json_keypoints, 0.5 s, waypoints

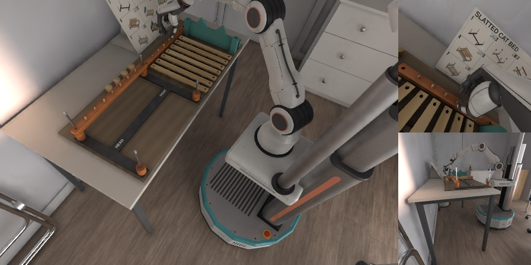R 813 -168 855, 0 0 -100, 99 17 0, 20, tips 21 46 177, 34 87 178, 9 87 178, -14 57 94, -30 56 85. Base. Camera 60 635 1617, 27 -46 -84, -79 -61 8
{"arm": {"points": [813.0, -167.6, 975.4, 793.3, -170.9, 855.4, 832.9, -164.2, 855.4], "thumb": [21.4, 45.8, 176.8], "index": [34.0, 87.3, 178.4], "middle": [8.8, 87.3, 178.1], "ring": [-14.0, 57.1, 94.0], "little": [-30.3, 55.6, 84.7]}, "base": [0.0, 0.0, 0.000]}

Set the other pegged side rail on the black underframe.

{"arm": {"points": [813.9, -166.7, 954.0, 794.2, -169.9, 833.9, 833.7, -163.3, 834.0], "thumb": [21.5, 46.1, 177.0], "index": [34.1, 87.5, 178.4], "middle": [8.8, 87.4, 178.2], "ring": [-14.1, 57.1, 94.1], "little": [-29.6, 55.6, 84.2]}}
